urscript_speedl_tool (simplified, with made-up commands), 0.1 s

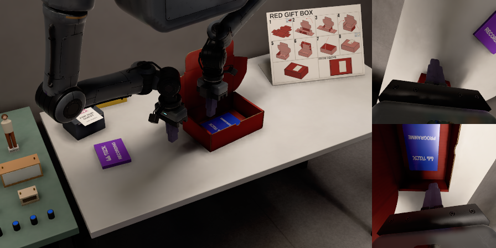R 76 919 1333, -2 100 -3, 74 0 -68, 0. L -51 918 1194, 3 100 3, -74 0 68, 0. Base. Camera 1045, -1 59 81, 100 1 0

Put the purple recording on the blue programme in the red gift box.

right: speedl(in_tool([0.000, 0.000, 0.000, 0.00, 0.00, 0.00]), a=5)
right: rq_move(255)
left: speedl(in_tool([0.000, 0.000, 0.000, 0.00, 0.00, 0.00]), a=5)
left: rq_move(255)
set_base([0.007, 0.053, 0.08])
